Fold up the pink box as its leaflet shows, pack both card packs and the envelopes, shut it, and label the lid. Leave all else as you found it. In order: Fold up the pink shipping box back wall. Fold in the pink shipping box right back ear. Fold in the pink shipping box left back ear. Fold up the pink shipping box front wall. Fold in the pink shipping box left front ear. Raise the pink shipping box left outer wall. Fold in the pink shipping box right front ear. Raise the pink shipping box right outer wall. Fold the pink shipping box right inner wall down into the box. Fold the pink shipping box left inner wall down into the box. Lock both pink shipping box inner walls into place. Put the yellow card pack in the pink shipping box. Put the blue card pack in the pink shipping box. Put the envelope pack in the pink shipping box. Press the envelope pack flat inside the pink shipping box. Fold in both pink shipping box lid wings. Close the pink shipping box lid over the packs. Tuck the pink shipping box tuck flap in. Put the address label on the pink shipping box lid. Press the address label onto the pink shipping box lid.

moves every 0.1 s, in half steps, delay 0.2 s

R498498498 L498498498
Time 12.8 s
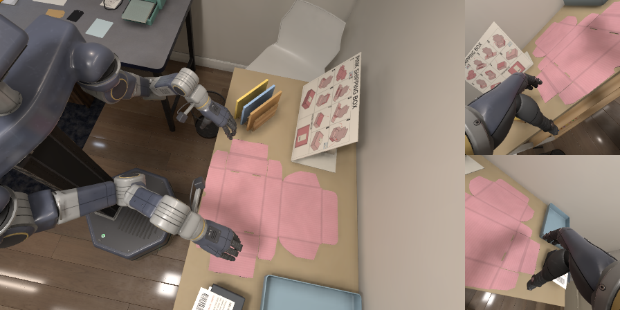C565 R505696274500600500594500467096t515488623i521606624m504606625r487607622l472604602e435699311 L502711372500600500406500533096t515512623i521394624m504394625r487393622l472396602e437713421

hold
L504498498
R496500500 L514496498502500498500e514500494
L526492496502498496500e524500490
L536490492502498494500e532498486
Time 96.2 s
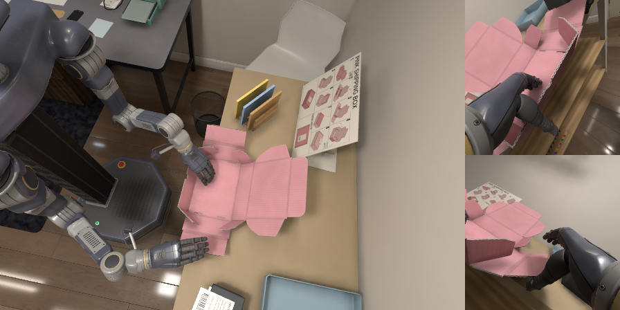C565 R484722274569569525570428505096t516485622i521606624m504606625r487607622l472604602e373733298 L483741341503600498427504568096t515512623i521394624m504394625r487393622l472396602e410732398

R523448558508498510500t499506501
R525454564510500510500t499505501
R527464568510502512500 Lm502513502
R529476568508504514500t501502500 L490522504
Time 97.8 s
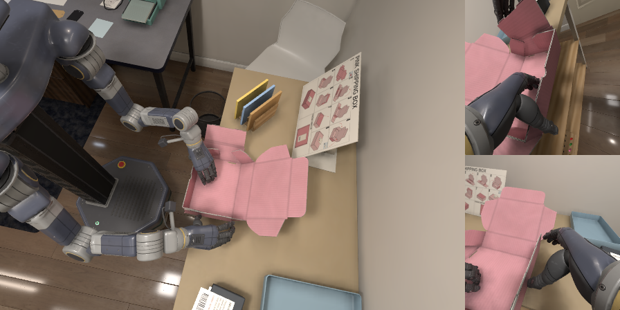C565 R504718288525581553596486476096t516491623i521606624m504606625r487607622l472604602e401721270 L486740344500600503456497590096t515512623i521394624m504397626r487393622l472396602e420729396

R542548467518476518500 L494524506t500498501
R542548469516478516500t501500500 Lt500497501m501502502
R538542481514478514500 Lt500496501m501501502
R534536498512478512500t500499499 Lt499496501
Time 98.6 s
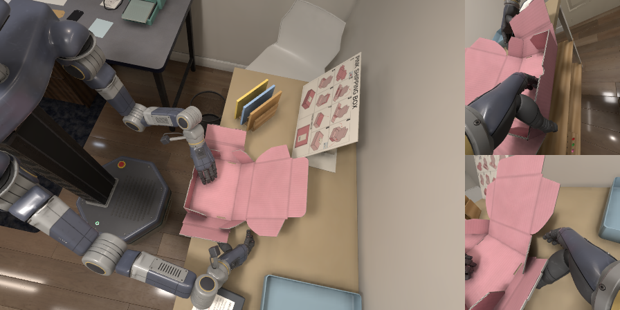C565 R518734284484567573599511512096t516490623i521606624m504606625r487607622l472604602e428699266 L486740345500600504460496592096t516507624i521394624m505396626r487393622l472396602e421729396

Lm502500502
Ri502500500 Lt499501499
Lm503500501
Rt502501501i503500500 Lm503499501
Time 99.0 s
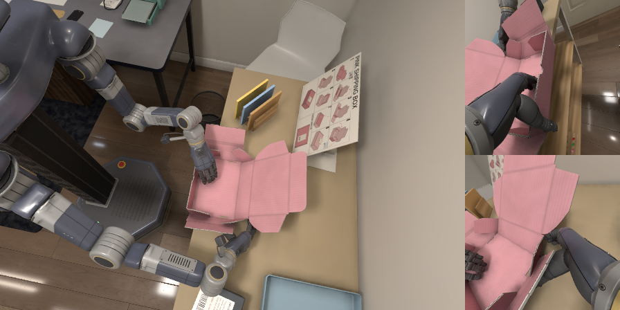C565 R519734291480566573598511516096t513487622i520606624m504606625r487607622l472604602e429699268 L487740345501600504460496591096t515507624i521394624m502395626r487393622l472396602e421729396

Lt500499500m504499501
Rt503501501
Ri502500500
Ri502498500
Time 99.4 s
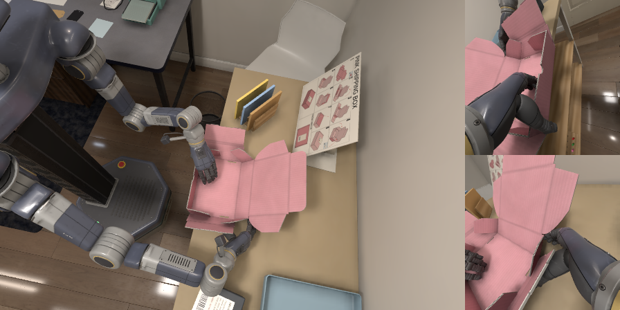C565 R519734291481566573598511516096t514487623i521605624m504606625r487607622l472604602e429699268 L487740345500600504459496591096t516507623i521394624m503394625r487393622l472396602e421729396

Rt503501501i502497501 Lm504500502
Ri502495502
Ri501494502
Lm504500502
Ri501498500
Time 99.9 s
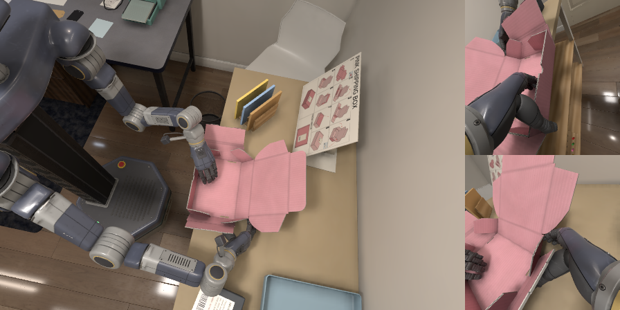C565 R519734291480566573598511516096t515487623i522600626m504606625r487607622l472604602e429699268 L487740345500600504459496591096t516507623i522394624m503394625r487393622l472396602e421729396

R500500502500500500500t503502501i501498501 Lm504500501
Ri500499500 Lm505500501
Ri500498501
Ri500499500
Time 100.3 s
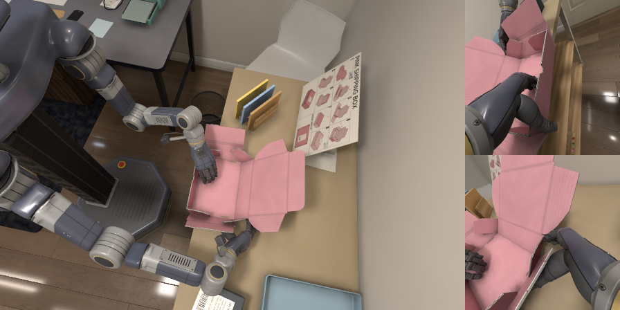C565 R519734291480566573598511517096t515487623i522597626m504606625r487607622l472604602e429698268 L487740345500600504459496591096t516507623i521394624m503393625r487393622l472396602e421729396

R498500500
Rt503503501i501500500
Ri500501500 Lm504501502
hold
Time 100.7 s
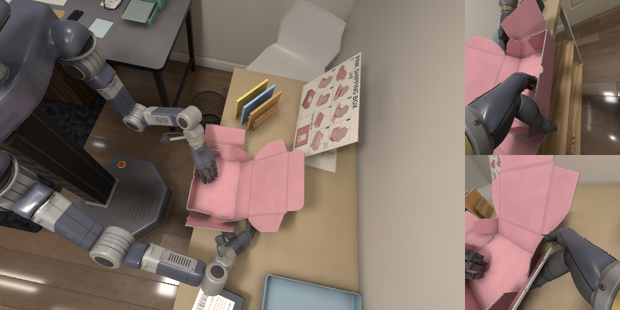C565 R519734291480566572598511517096t515488623i521597626m504606625r487607622l472604602e429698268 L487740345500600504459496591096t516507623i521394624m504393625r487393622l472396602e421729396

hold
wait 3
Ri500500499
hold
Rt502501500i500504499
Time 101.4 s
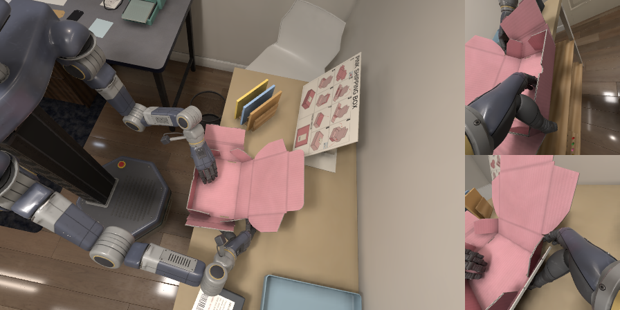C565 R519734291480566572598511517096t516488623i521598626m504606625r487607622l472604602e429699268 L487740345500600504459496591096t516507623i521394624m504393625r487393622l472396602e421729396

Ri501506499
Rt501501500i501506498
hold
Ri500501499 Lm505502502
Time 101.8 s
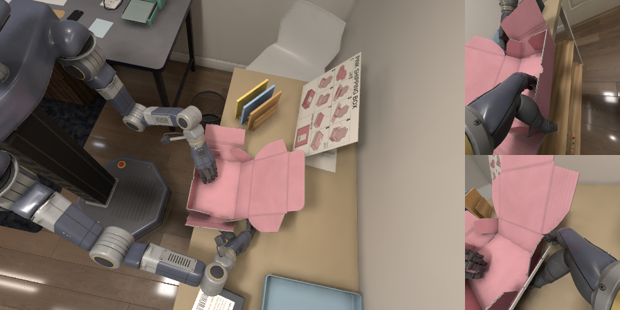C565 R519734291480566572598511517096t516488623i521602625m504606625r487607622l472604602e429699268 L487740345500600504459496591096t516507623i521394624m504393625r487393622l472396602e421729396

Ri501500500
Rt501502500i501499501
Ri501497501
Ri501496501
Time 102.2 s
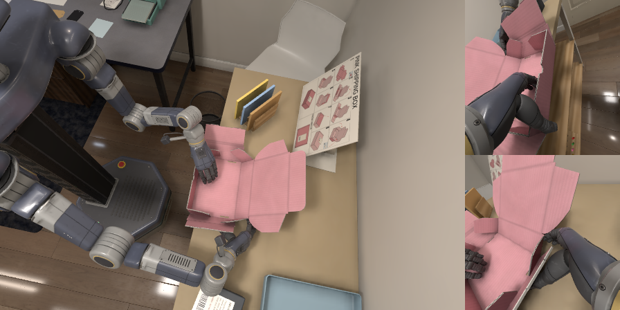C565 R519735291480566573598511517096t515488623i521602624m504606625r487607622l472604602e429699268 L487740345500600504459496591096t516507623i521394624m504393625r487393622l472396602e421729396

Rt502503501i500496501
Ri500497501
Rt503503501i500497501
Rt503502500i500496501
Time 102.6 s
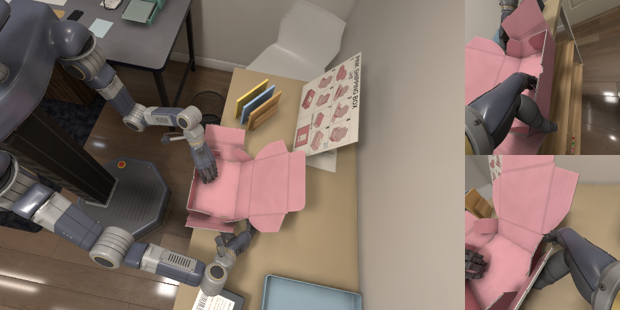C565 R519734291480566573598511517096t514490623i521598626m504606625r487607622l472604602e429699268 L487740345501600504459496591096t516507623i521394624m504393625r487393622l472396602e421729396

Lm504502503
Ri500496501
Rt503502501
Rt503502501 Lm504502502
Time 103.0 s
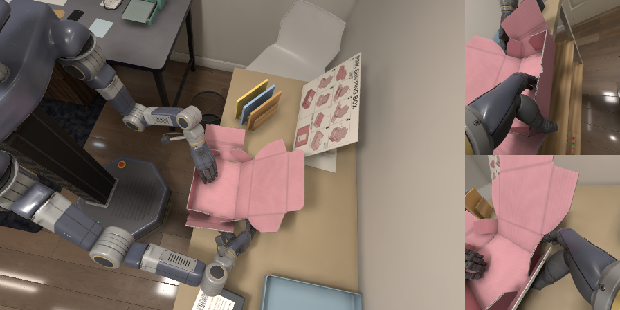C565 R519734291480566572598511517095t515491622i521595627m504606625r487607622l472604602e429699268 L487740345501600504459496591096t516507623i521394624m504394626r487393622l472396602e421729396

Ri500499500
Ri501500500
R496496506500500504500 Lm504501501
R482488514502498516500t503501500 L492524502512510512500
R470478522504500524500i500501500 L492522502512512512500
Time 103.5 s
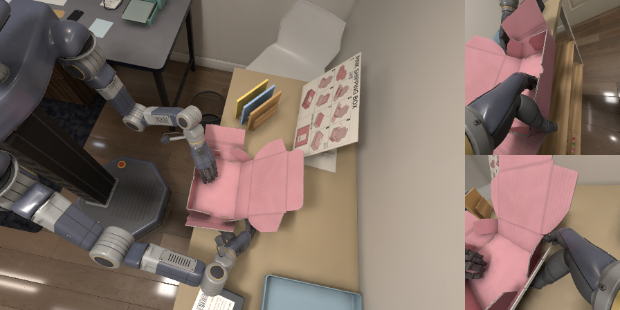C565 R519734291480566573598511517095t515491623i521595627m504606625r487607622l472604602e429698268 L487740345501600504459497591096t516507623i521394624m504394626r487393622l472396602e421729396

R466476522506512526500t503500500 L492522502512510510500
R470476520508522526500e468530488
R478474514510526524500 Lm503502501
R486472510512528522500i501498500
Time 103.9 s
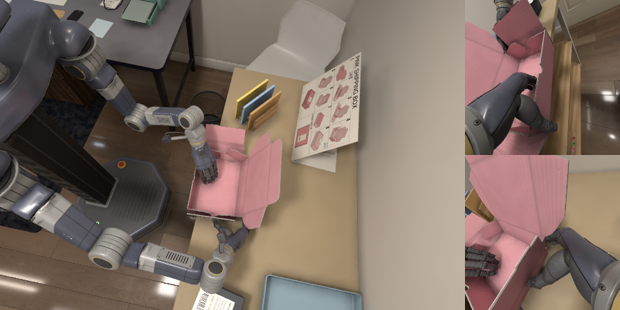C565 R513730294474559576596527512095t515492623i520598626m504606625r487607622l472604602e425703266 L487740345500600505462495592096t516507623i521394624m505393625r487393622l472396602e422728396

R492470508514530520500 Lm502502502
R496472508512526518500
R498484506506514510500t504501500i500495501 L490522502
Ri500494501 Lm502503502
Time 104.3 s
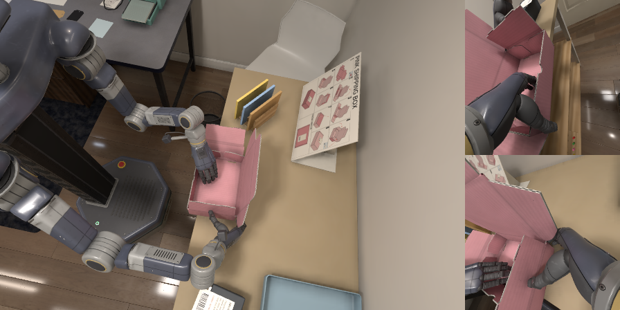C565 R511723297483548586591541495096t515492623i521601625m504607625r487607622l472604602e420707266 L487740345500600506463495593096t516507623i521394624m505393625r487393622l472396602e423728396

Ri500493502
Lm501503502
Ri500493502
hold
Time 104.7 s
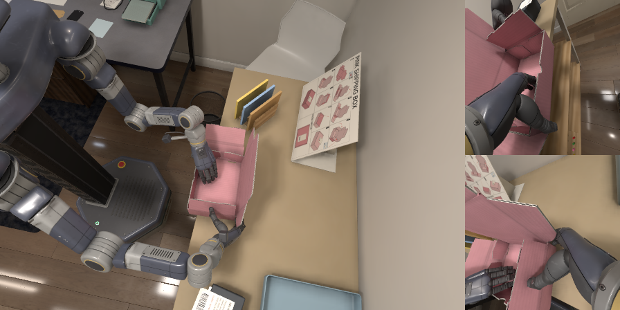C565 R511722297485546587590544492096t516492623i521600626m504607625r487607622l472604602e420707266 L487740345500600506463495593096t516507623i521394624m505393625r487393622l472396602e422728396

Rt502501501
Rt501501501
R498500504500500500500 Lm502503503
Rt501501500
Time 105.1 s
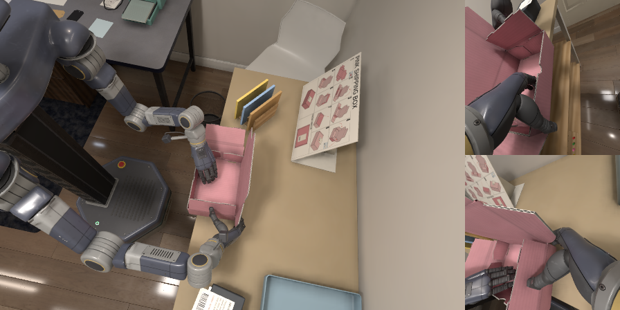C565 R511722297485546587589544492095t517492623i521597626m504607625r487607622l472604602e420707266 L487740345500600505463495593096t516507623i521394624m504393625r487393622l472396602e422728396

Ri499496501
Ri499497500
R500500502 Lm501503502
Ri500497500
Ri500497501
Lm501504502
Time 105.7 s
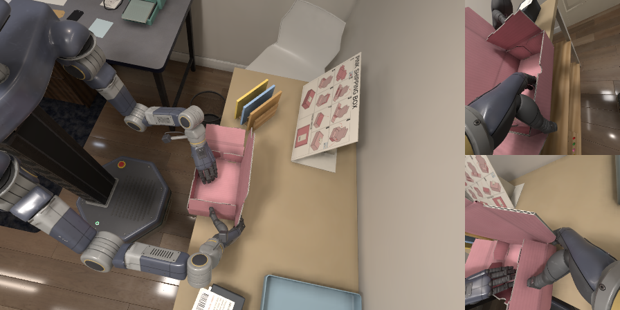C565 R511722297485546587589544492095t516492623i520598626m504607625r487607622l472604602e420707266 L487739345500600505463495593096t516507623i521394624m504393625r487393622l472396602e422728396

Ri500496501
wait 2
Ri501497500
hold
Ri501497501
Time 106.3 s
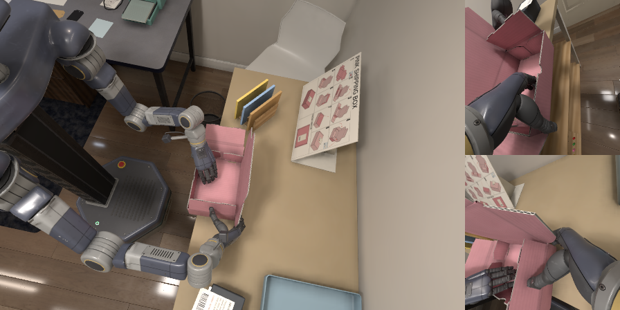C565 R511722297485546587589544492095t516492623i520598626m504607625r487607622l472604602e420707266 L487739345500600505463495593096t516507623i521394624m504393625r487393622l472396602e423728396

hold
Ri500496501
hold
Lt500500501
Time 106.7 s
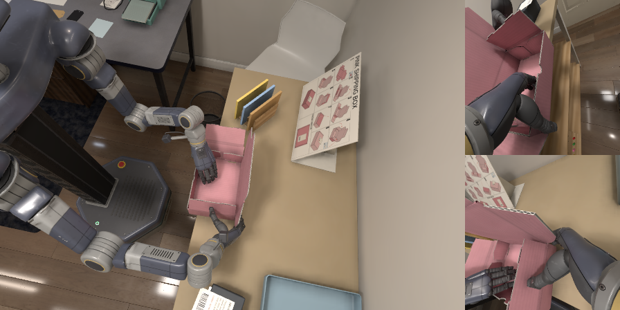C565 R511722297485546587589544492095t516492623i521597626m504607625r487607622l472604602e420707266 L487739345500600505463495593096t516507623i521394624m504393625r487393622l472396602e423728396

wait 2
Lt500499500
Ri499497500 Lt500500499m502504501
hold
Ri499496501
Rt502501500i499494502
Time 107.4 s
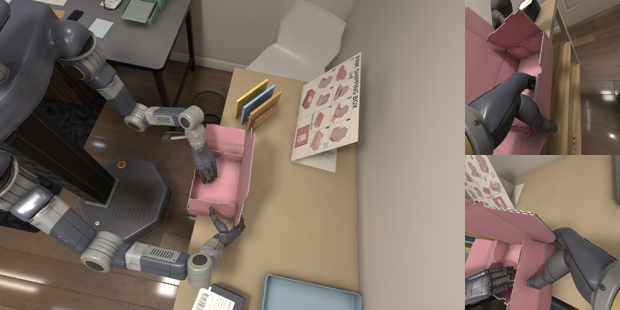C565 R511722297485546587589544492095t516492623i521597626m504607625r487607622l472604602e420707266 L487740345500600505463495593096t516507623i521394624m504393624r487393622l472396602e423728396

Lt500500501m502504503
Ri500496500
Ri500498500
Ri500499500
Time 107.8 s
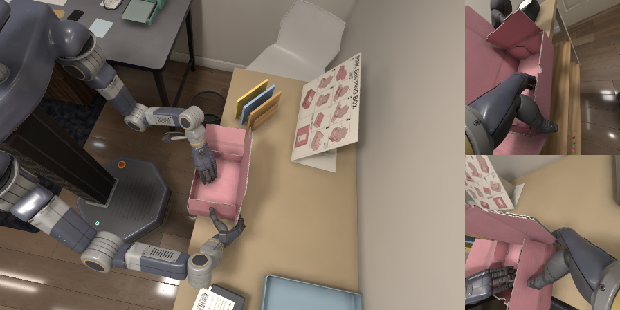C565 R511722297485546587590544492094t516492623i520596627m504607625r487607622l472604602e420707266 L487740345500600506463495593096t516508624i521394624m504393625r487393622l472396602e423728396

Ri500498500 Lt499499500
Ri500498500 Lt499500499m502505503
hold
Ri500497501
Ri500496501 Lt499499500
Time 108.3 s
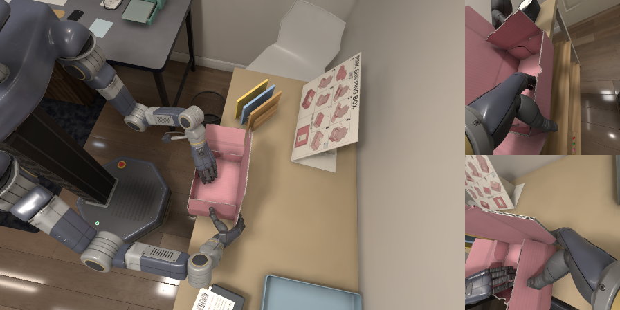C565 R511722297485546587590544493095t517492623i520596626m504607625r487607622l472604602e420707266 L487740345500600505463495593096t516507623i521394624m504393625r487393622l472396602e423728396

hold
Ri500498500
hold
Ri500498501
Ri500496501
Ri500498500
Ri500499500
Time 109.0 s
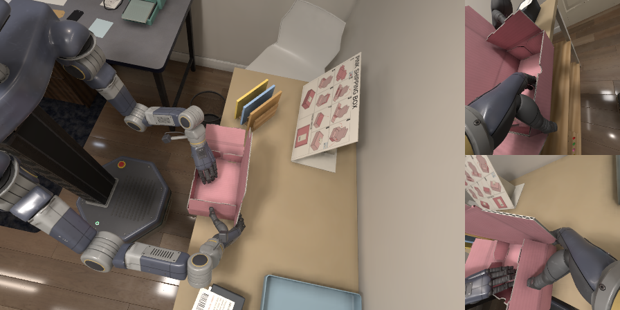C565 R511722297485546587590544493095t517492623i521596627m504607625r487607622l472604602e420707266 L487740345500600505463495593096t516507623i521394624m504393625r487393622l472396602e423728396

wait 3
Lm501505502
R500500504
R500504516502506494500i500499500
R502508532506510486500
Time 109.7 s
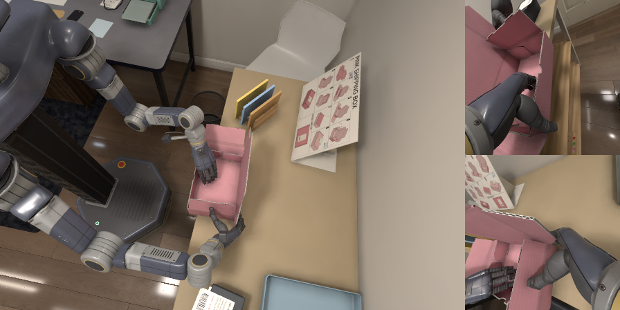C565 R511722297485546587590544492095t517492623i521597626m504607625r487607622l472604602e420707266 L487740345500600505463495593096t516507623i522394624m504394625r487393622l472396602e423728396

R502518536504514482500
R500526534502514484500i500505499
R498534532500510482500i500509498 Lm502504503
R500540526496508480500t499501500i500509498
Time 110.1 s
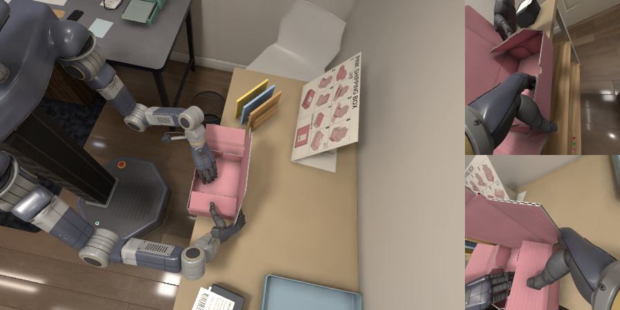C565 R512725302498544590593534486096t518491623i521597626m504607625r487607622l472604602e414715270 L487740345500600505463495593096t516507623i521394624m503394625r487393622l472396602e423728396

R500532518496504486500
R498516512
R498508508t496502501
Lm502504502
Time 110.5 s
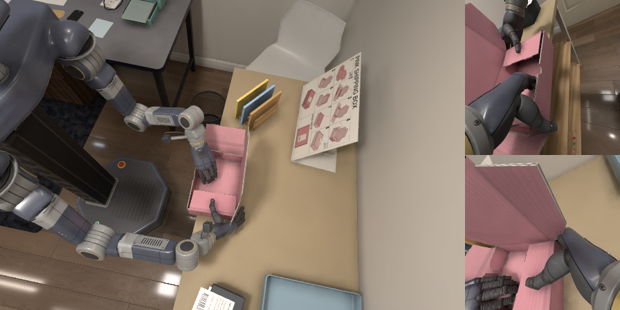C565 R512730305505545589595525482096t520491622i521606624m504607625r487607622l472604602e409719274 L487739345500600505463495593096t516507623i521394624m504394626r487393622l472396602e423728396

hold
Rt496502500
hold
Rt495501500
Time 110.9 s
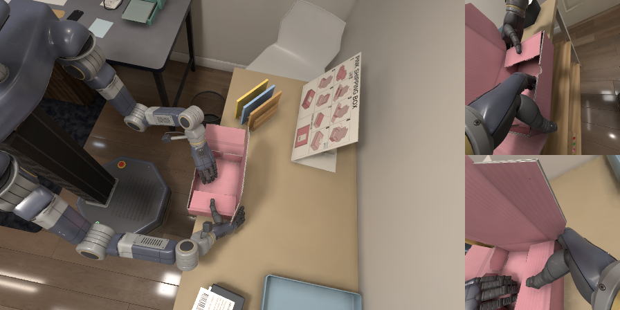C565 R512730305505545589595525482096t519492623i521606624m504607625r487607622l472604602e409720274 L487739345500600505463495593096t516507623i521394624m504394626r487393622l472396602e423728396

hold
hold
Rt495502500 Lt500501500m502504501
hold
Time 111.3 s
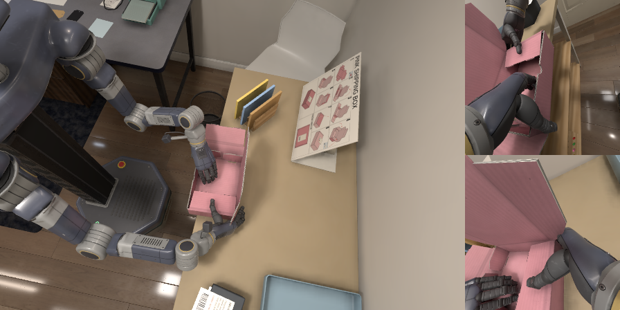C565 R512730305505545589595525482096t517492623i521606624m504607625r487607622l472604602e409720274 L487739345500600505463495593096t516507623i522394624m504394626r487393622l472396602e423728396

hold
Lt500499500
Rt496501500
Lm502504503
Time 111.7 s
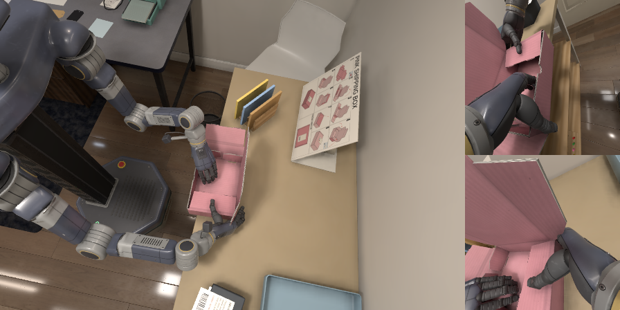C565 R512730305505545589595525482096t516492623i521606624m504607625r487607622l472604602e409720274 L487740345500600506463495593096t516507623i521394624m504394624r487393622l472396602e423728396

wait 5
Rt496501500
hold
hold
hold
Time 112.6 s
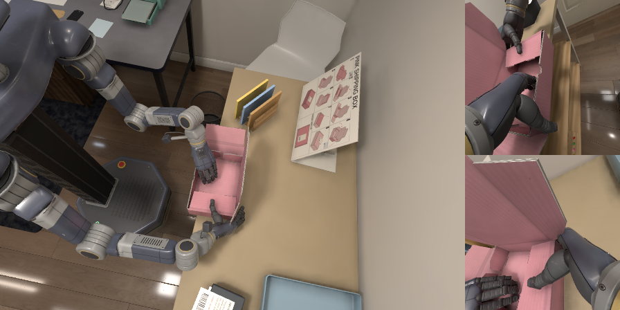C565 R512730305505544589595525482096t516492623i521606624m504607625r487607622l472604602e409720274 L487740345500600506463495593096t516507623i521394624m504394625r487393622l472396602e423728396

hold
hold
hold
hold
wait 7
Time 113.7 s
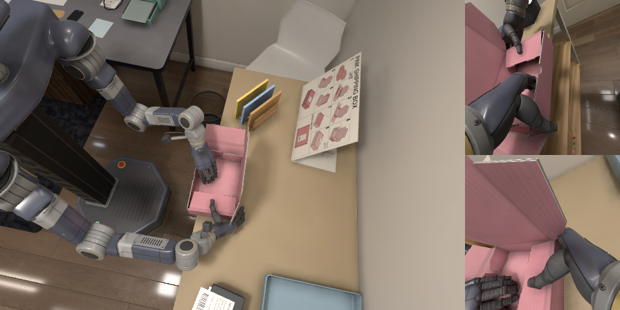C565 R512730305505545589595525482096t515492623i521606624m504607625r487607622l472604602e409720274 L487740345500600506463495593096t516507623i522394624m504394625r487393622l472396602e423728396

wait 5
Lm503504503
hold
Rt497501500
R500504504496502500500
R498502500490512500500 Lm502504502
R496498496482524500500
R494494492480530500500
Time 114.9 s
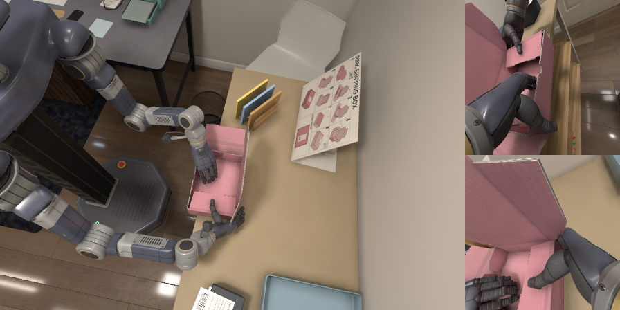C565 R513730305509547588594525478096t515492623i521606624m504607625r487607622l472604602e408720275 L487739345500600505463495593096t516507623i521394624m505394626r487393622l472396602e423728396

R492492490480530500500
R490494488480530502500
R490494488480532502500
R486496490480530504500t499502500 Lm501504502
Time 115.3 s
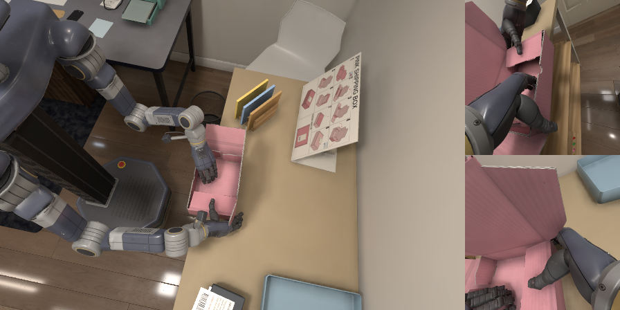C565 R512729302526559577586522454096t514491623i521606624m504607625r487607622l472604602e402724277 L487739345500600505463495593096t516507623i521394624m505393626r487393622l472396602e423728396

R480496494478528506500i501499500
R472494500472520506500e492506506
R466490506468512504500
R464488506466506504500i500501500
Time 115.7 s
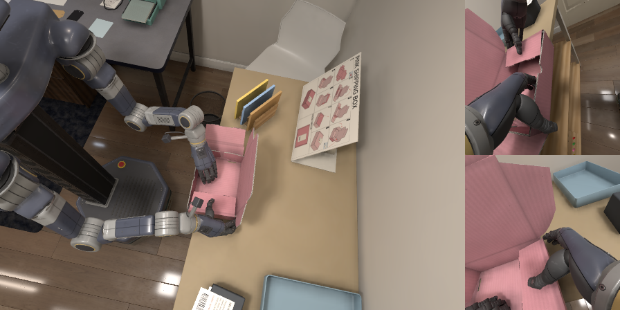C565 R508728300537572559574515435096t516493623i521605624m504607625r487607622l472604602e400726280 L487739345500600505463495593096t516507623i521394624m504393625r487393622l472396602e423728396

R464488508464502502500
R470488510464498502500
R480490512466492502500
R492490514470484502500
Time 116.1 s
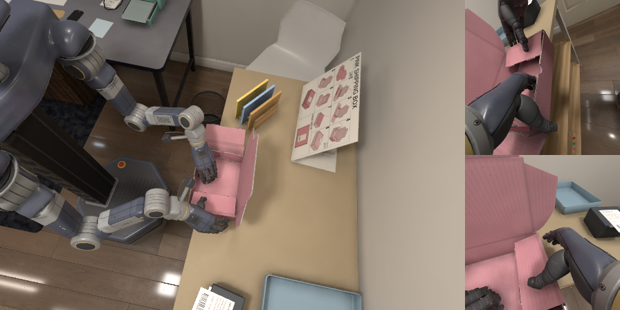C565 R500726301537585537572499431096t516493623i521606624m504607625r487607622l472604602e399727282 L487739345500600505463495593096t516507623i521394624m504393625r487393622l472396602e423728396

R500494516472478502500t498500500 Lm501505502
R506494516474476502500
R508496518476474502500
R508498518480470504500t498499500
